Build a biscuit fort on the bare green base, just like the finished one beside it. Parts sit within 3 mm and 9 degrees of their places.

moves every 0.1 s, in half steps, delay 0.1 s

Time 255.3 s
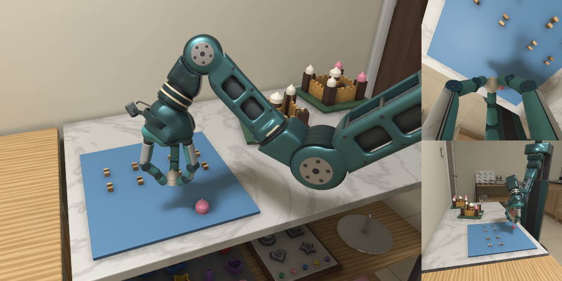C531 R482599393499600500592500540023t500481652i517510652m483510652e546579378

R512484618499538498500
R518494622500538500500
R525498623501538502500
R532500622501540502500
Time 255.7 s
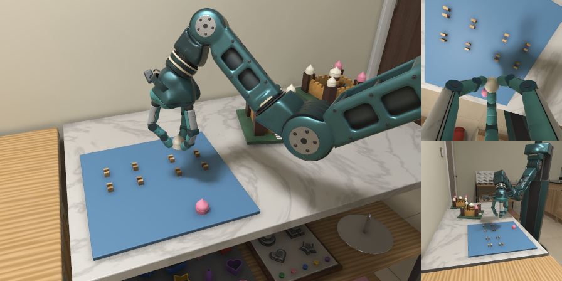C531 R485596417500600499599500515023t500481652i517510652m483510652e548574390

R538500621500540500500
R545500622502540499500
R551500622502538499500
R560500620502538499500
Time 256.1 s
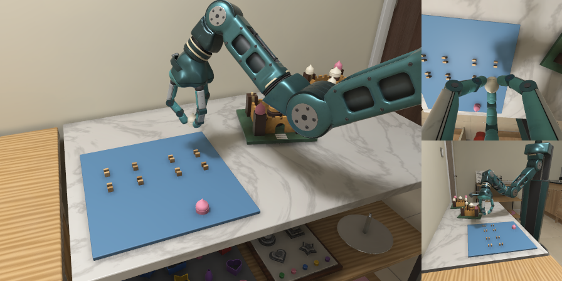C531 R493596443500600499599500486023t500481652i517510652m483510652e552568401

R565500617503538501500
R571500617503540501500
R577500614500540500500
R584498611500540500500
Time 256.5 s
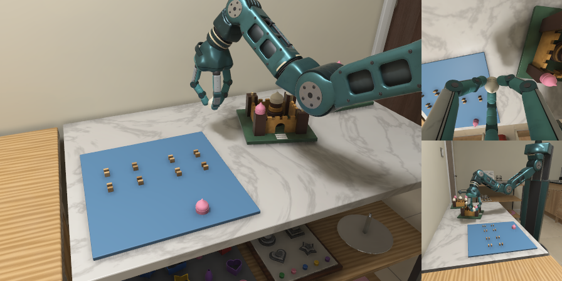C531 R505596464500600499593500463023t500481652i517510652m483510652e557564409

R588500604500538500500
R589500597502536499500
R578500580502530499500
R564500560502524499500
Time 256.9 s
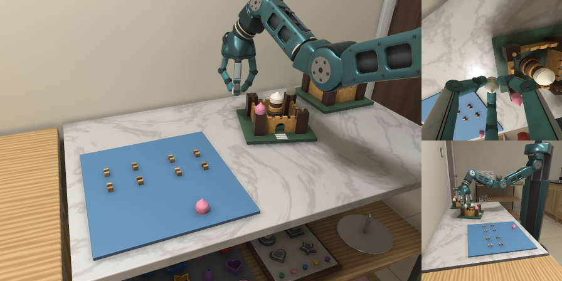C531 R522596485500600498579499439023t500481652i517510652m483510652e565556419

R544500541503516501500
R524500522503508501500
R511500508502504499500
hold
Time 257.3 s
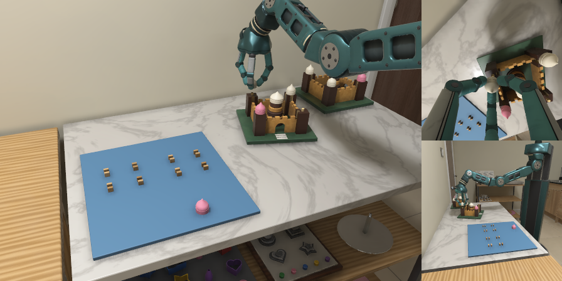C531 R532596495499600499571500430023t500481652i517510652m483510652e570552423

hold
hold
hold
hold
R500506500
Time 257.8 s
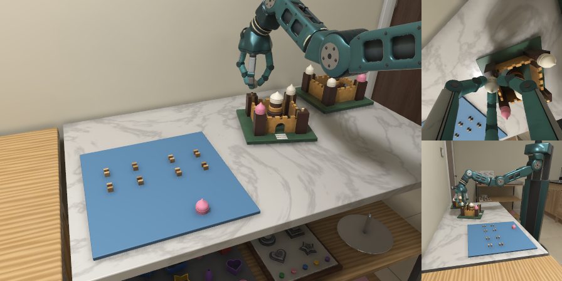C531 R533596495500600500571500429023t500481652i517510652m483510652e570552423

R500512500
R499520498
R499522498
R499522498
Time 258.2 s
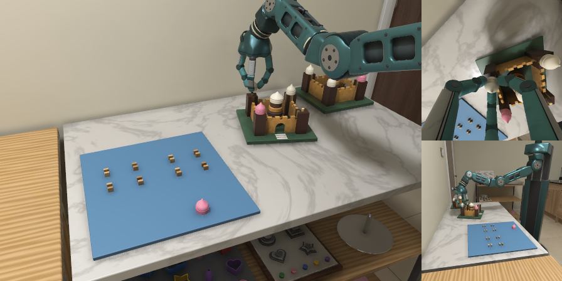C531 R533600495500600500571500429023t500481652i517510652m483510652e570554423

R498518501
R500512500
R500508500
hold
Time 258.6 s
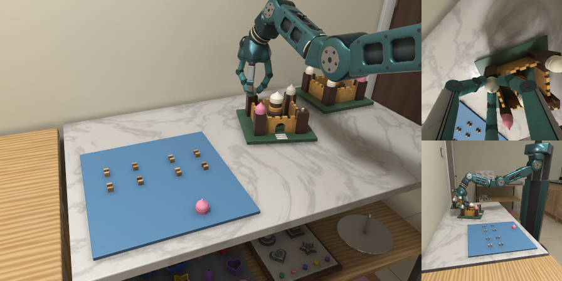C531 R532602495500600500571500429023t500481652i517510652m483510652e570554422

hold
R500500500
Ri493495496
Rt500505498i495496497m505497497
Rt500502499i498499499m502499499
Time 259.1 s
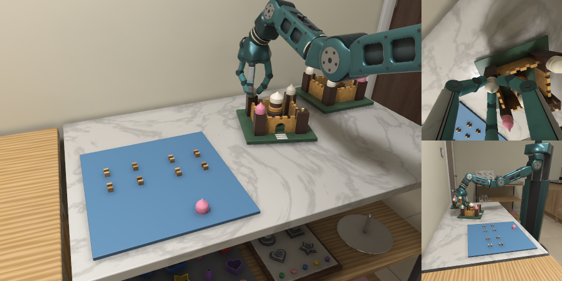C531 R532603495500600500571500429023t500481652i517510652m483510652e570554422

Rt500499500i501500500m499500500
Rt500499500
Rt500498500i501501500m498501500
Rt500498500i502501500m498501500
Rt500495500i505503500m496503500
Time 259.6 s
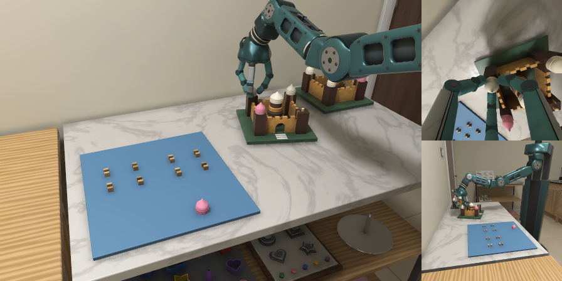C531 R532603495500600500571500429027t500478653i519511652m481511652e570554422

Rt500495500i504502500
hold
hold
hold
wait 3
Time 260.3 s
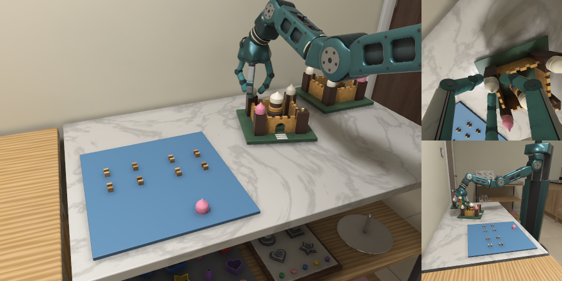C531 R532603495500600500571500429036t500473653i523513652m477513652e570554422

hold
R500494500
R500486500
R500468500
R499456498
R496454495500498500500
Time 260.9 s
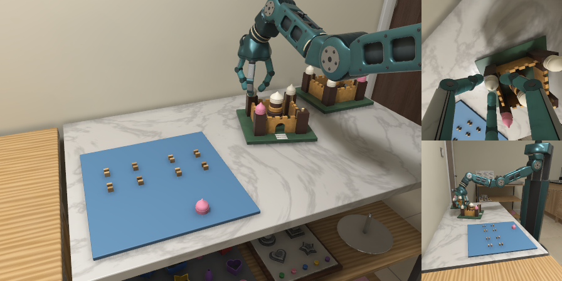C531 R532599495500600500571500429036t500473653i523513652m477513652e570553423

R489464487500496500500
R475478472500492500500
R458492454500488500500
R439500427499480498500
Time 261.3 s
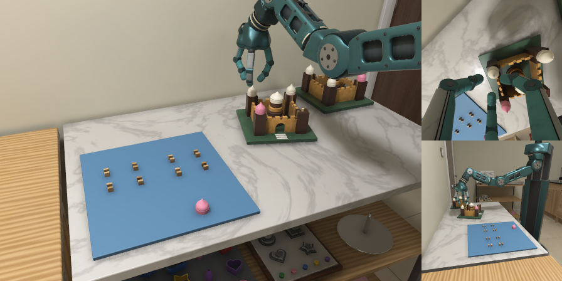C531 R529592491500600500573501432036t500473653i523513652m477513652e567555421

R428502406499474498500
R423500390500470500500
R426500382498470501500
R432500380498470501500
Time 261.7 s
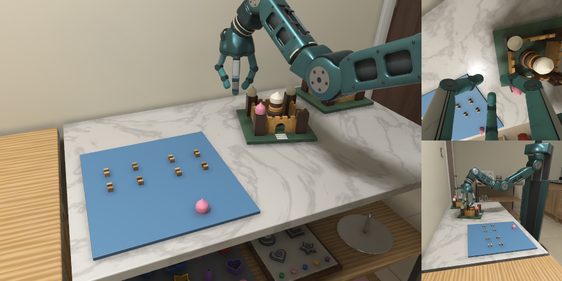C531 R515592472500600501585501447036t500473653i523513652m477513652e560565411

R437500377497468499500
R446500377499468498500
R452502377499468498500
R461502377498470501500
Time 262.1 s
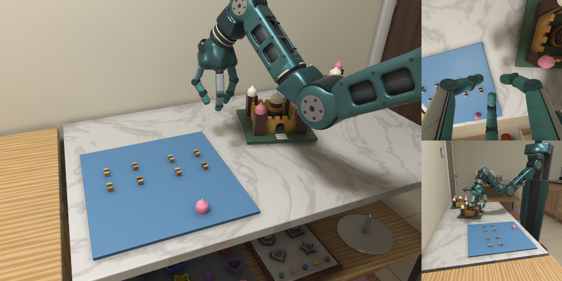C531 R502592447500600501594500467036t500473653i523513652m477513652e555573399

R467500376498470501500
R475502379498468501500
R480506379499468498500
R487518380499468498500
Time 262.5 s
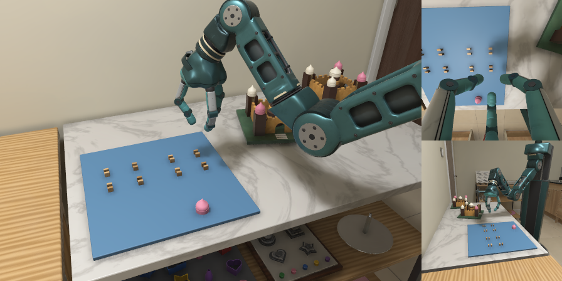C531 R496593422500600501599500488036t500473653i523513652m477513652e552579387

R495532383497470499500
R501550391497472499500
R506562402498474501500
R507562421498478501500
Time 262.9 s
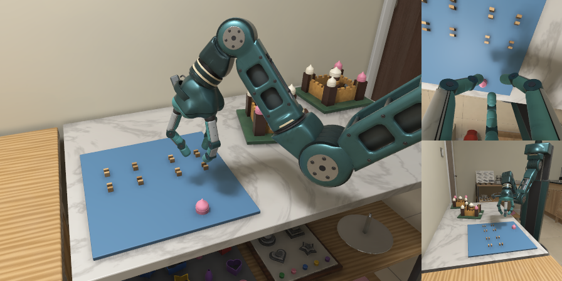C531 R495600398501600501600499509036t500473653i523513652m477513652e556588374

R506554444500484500500
R504534467500490500500
R503518483
R500506496
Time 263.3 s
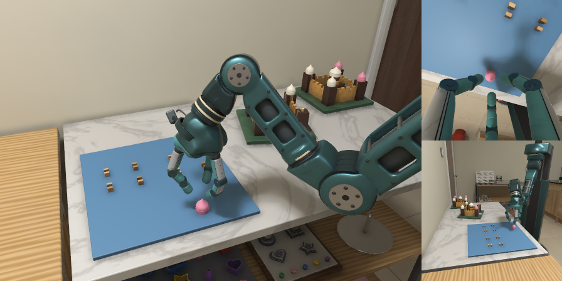C531 R497610388500600501598500520036t500473653i523513652m477513652e561592369

R500502500
hold
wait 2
R500504500
R500510500
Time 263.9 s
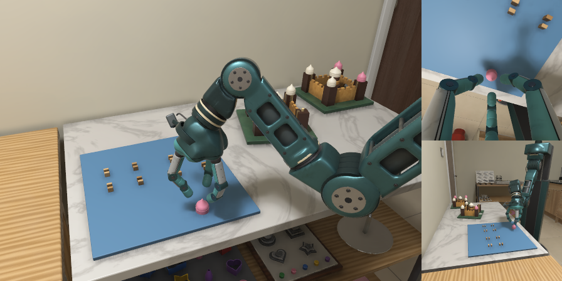C531 R497610387500600500598500520036t500473653i523513652m477513652e561593368

R500520500
R500528500498500501500
R500532500
R501532502
